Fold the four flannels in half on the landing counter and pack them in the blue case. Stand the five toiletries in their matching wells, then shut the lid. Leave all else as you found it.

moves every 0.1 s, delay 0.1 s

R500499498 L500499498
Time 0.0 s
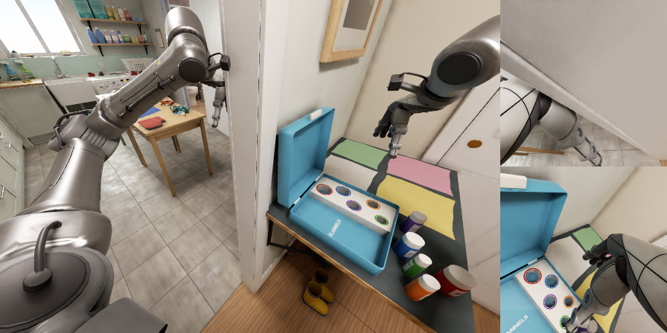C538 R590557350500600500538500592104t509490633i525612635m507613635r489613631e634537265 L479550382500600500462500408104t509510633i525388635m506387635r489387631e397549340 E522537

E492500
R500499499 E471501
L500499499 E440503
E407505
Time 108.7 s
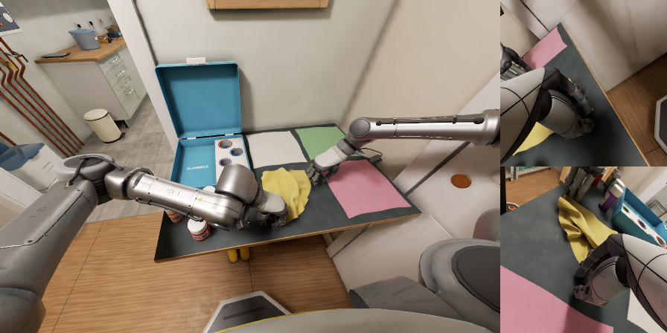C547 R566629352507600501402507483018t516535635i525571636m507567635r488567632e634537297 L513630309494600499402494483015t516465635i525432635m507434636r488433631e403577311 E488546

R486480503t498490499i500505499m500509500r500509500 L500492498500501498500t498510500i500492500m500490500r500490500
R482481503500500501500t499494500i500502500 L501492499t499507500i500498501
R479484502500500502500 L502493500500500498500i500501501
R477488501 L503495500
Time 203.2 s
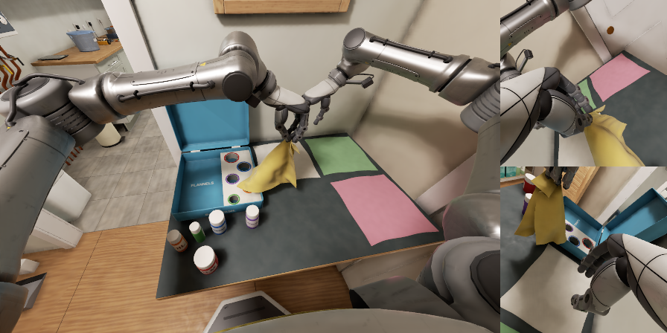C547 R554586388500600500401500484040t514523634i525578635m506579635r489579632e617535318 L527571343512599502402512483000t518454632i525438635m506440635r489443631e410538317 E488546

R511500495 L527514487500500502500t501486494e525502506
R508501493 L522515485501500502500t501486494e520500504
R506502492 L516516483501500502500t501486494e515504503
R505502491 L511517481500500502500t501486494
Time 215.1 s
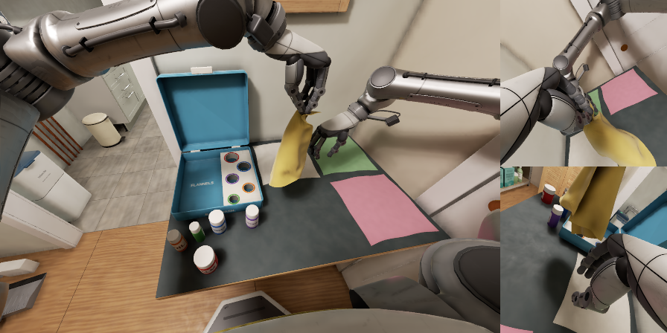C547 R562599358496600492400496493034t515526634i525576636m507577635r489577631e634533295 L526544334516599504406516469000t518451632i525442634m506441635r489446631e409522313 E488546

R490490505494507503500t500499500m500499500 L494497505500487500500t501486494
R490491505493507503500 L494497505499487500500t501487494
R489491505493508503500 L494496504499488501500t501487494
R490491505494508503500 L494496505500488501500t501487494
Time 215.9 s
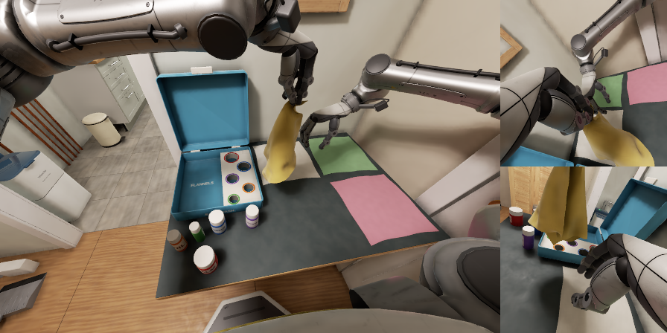C547 R553592363484595475402488517035t514525634i525576635m507577636r489577631e631534301 L521542340512599507425514436000t518451632i525442634m506442635r489446631e408515311 E488546

R489491504493507503500e494499508 L495496504499488500500t501487494e503489497
R490492504494507503500 L495496504500488500500t501487494e504489497
R490491505494508503500 L494496504500488501500t501487494
R490491505494508503500 L494497504499488501500t501487494
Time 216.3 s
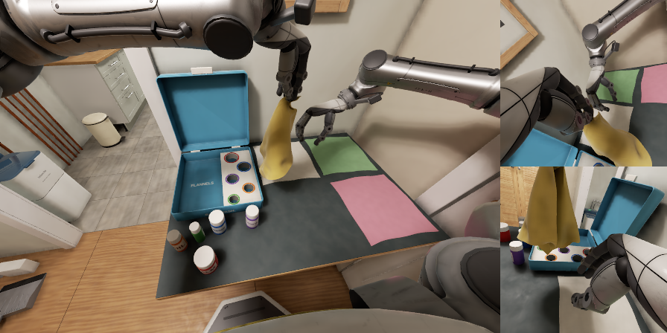C547 R548588366477591467405486529035t514525634i525576635m507577636r489577631e629533304 L519541343510599508438513423000t518451632i525442634m506442635r489446631e409510309 E488546

R490491504494507503500 L494497505499487501500t501487494
R490492504494507503500 L494497505500487501500t501487494
R490492505494507503500 L495496505500488501500t501487494
R490491504493508503500 L495496504500488500500t501487494
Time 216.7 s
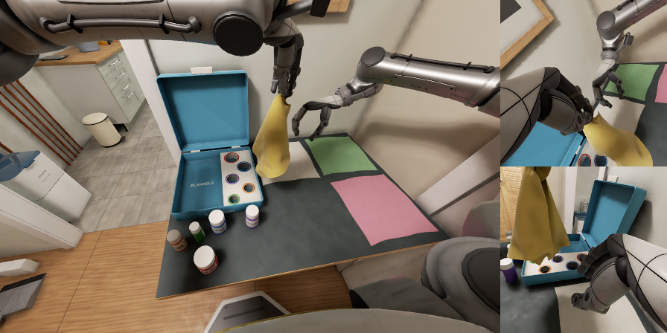C547 R544585368468587461410486541035t514525634i525576635m507577636r489577631e628534305 L517540346507599508454511412000t519451632i525442634m506442635r489446631e412507308 E488546

R490491504493508503500 L494496504500487500500t501487494
R490491504494507502500 L493497505499487501500t501487494
R490491504494507502500 L494497505499488501500t501487494
R490492504494508503500 L495496505500488501500t501487494
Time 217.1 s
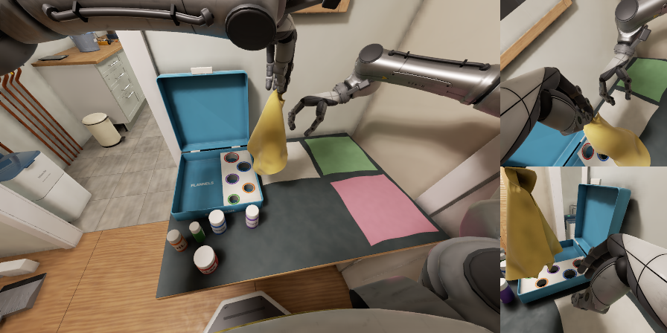C547 R539581370461581457416487552035t514525634i525576635m507577636r489577631e626534307 L514538349505600508472509405000t519451632i525442634m506442635r489446631e415503308 E488546

R490492504494508503500 L495496504500488501500t501487495
R490491504494507503500 L494497504500488500500t501487495
R489491504493507503500 L494496505500487500500t501487494
R489491504493508503500 L494497505499487501500t501487494
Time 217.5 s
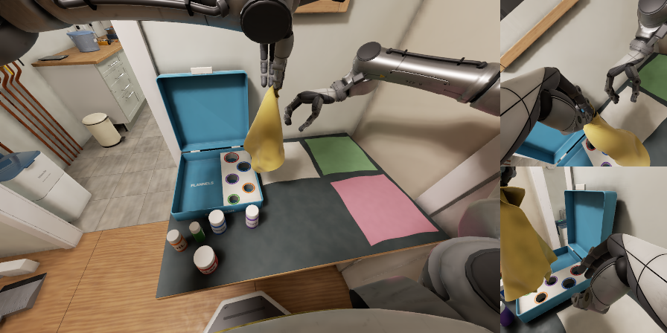C547 R535577373452575454423489563035t514525634i525576635m507577636r489577631e625533308 L512537351503600508490509401000t519451632i525442634m506442635r489446631e418500307 E488546

R490491504494508503500 L494497505499488501500t501487494
R490492504494508503500 L495496504500488501500t501487494
R490492503494507503500 L494496504500487501500t501487494
R490491503494507503500e498504504 L494497505499487501500t501487494e512493498
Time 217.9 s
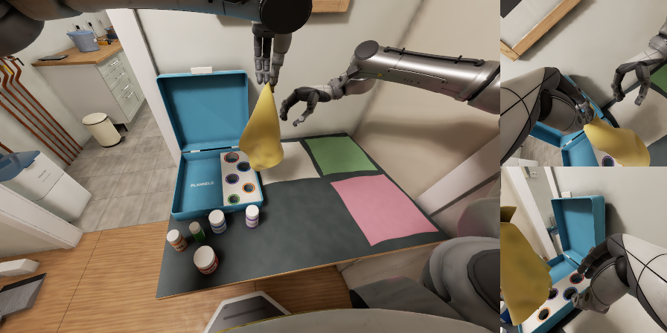C547 R530574375443567453431493572035t514525634i525576635m507577636r489577631e625533309 L510536354500600507509507401000t519451632i525442634m506442635r489446631e423498306 E488546

R490491504494508502500 L494497505499488500500t501487494
R491493503494507502500 L495496504500489500500t501487494
R491493503495506502500 L495496504500490501500t501487494
R493494502496505502500 L496497503500492501500t501487494
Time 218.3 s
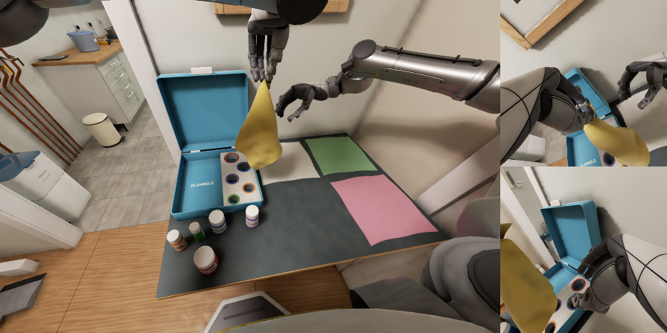C547 R526571377436561453439498580035t514525634i525576635m507577636r489577631e624533310 L508535357499600506527506404000t519451632i525442634m506442635r489446631e427495305 E488546

R495495501497503502500 L497499501500495500500t501487494
R497497499499502501500 L498499499500497500500t501487494
Lt501487494
Lt501487494
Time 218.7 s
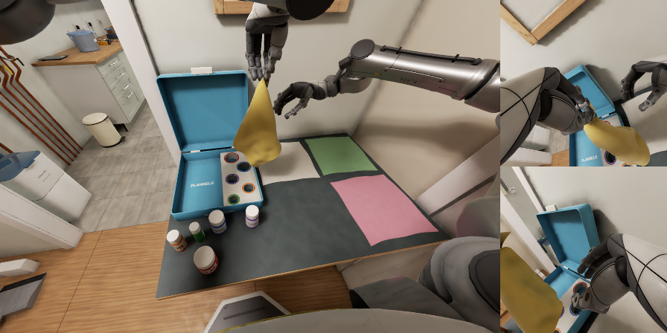C547 R525569378433558454443500582035t514525634i525576635m507577636r489577631e624532310 L507535358498600505534506406000t519451632i525442634m506442635r489446631e430494305 E488546

Lt501487494
Lt501487494
Lt501487494
Lt501487494
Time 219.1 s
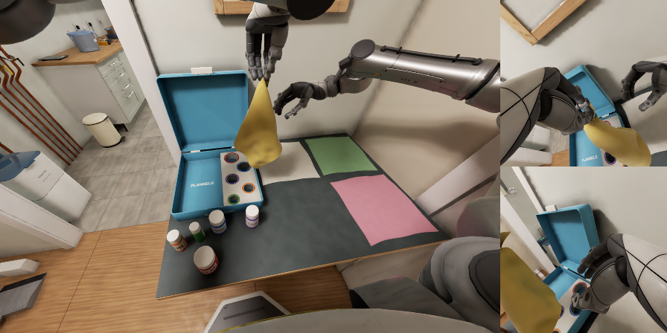C547 R525569378433558454443499582035t514525634i525576635m507577636r489577631e624532310 L507535358498600506534506406000t519451632i525442634m506442635r489446631e430494305 E488546

Lt501487494
Lt501487494
Lt501487494
Lt501487494
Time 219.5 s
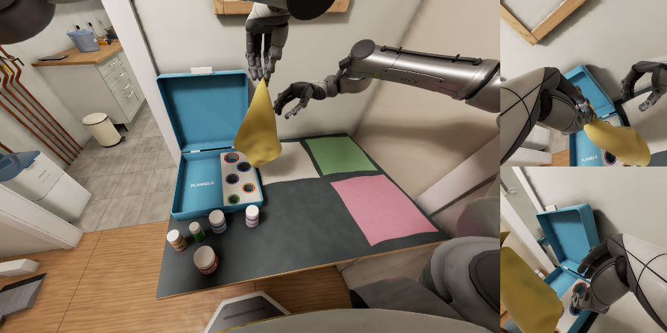C547 R525569378433558454443499582035t514525634i525576635m507577636r489577631e624532310 L507535358498600506534506406000t519451632i525442634m506442635r489446631e430494305 E488546

Lt501487494
Lt501487494
Lt501487494
Lt501487494
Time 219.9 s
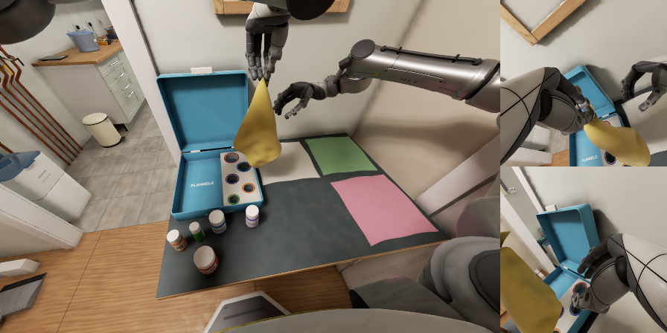C547 R525569378433558454443499582035t514525634i525576635m507577636r489577631e624532310 L507535358498600506534506406000t519451632i525442634m506442635r489446631e430494305 E488546

Lt501487494
Lt501487494
Lt501487494
L499499499500502500500t501487494
L499499499500504500500t501487494
